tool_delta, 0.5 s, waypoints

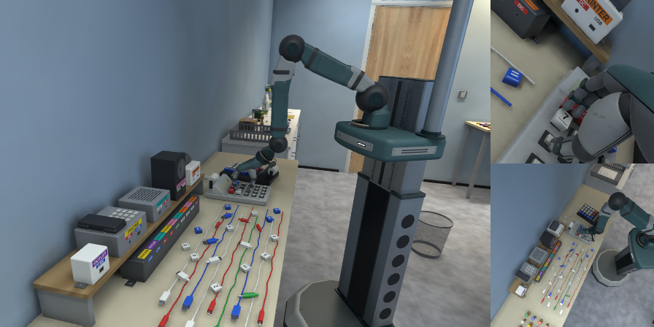R 15 513 1198, -9 100 0, -99 -9 15, 39, tips 15 20 125, 24 73 125, 6 74 125. Base. Camera 1373, 2 32 95, 100 -5 0

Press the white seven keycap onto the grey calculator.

R499490517510499498498t500502500i500500500m500499500 B500500500
